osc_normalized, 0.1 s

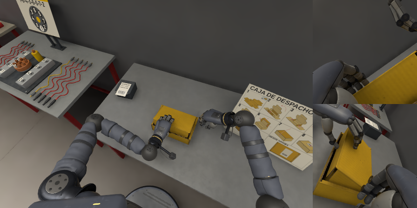R 589 -130 949, -2 11 -99, 25 96 10, 5, tips 15 37 124, 21 57 126, 4 57 125, -13 58 122, -28 60 109. L 534 44 915, 61 1 -79, -79 0 -61, 45, tips 15 -17 125, 21 -77 125, 4 -77 125, -13 -75 122, -27 -74 109. Base. Camera 191 -113 1702, 47 31 -83, 44 -89 -8

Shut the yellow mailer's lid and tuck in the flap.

[0.017, 0.006, -0.003, -0.055, -0.005, 0.138, 0.90, 0.000, 0.000, 0.000, 0.000, 0.000, 0.000, 0.000, 0.000, 0.000, 0.000, 0.000, 0.000, 0.000, 0.000, 0.000, 0.000, 0.000, 0.000, 0.000, 0.000, 0.000, 0.38, 0.000, 0.000, 0.000, 0.000, 0.000, 0.000, 0.000, 0.000, 0.000, 0.000, 0.000, 0.000, 0.000, 0.000, 0.000, 0.000, 0.000, 0.000]
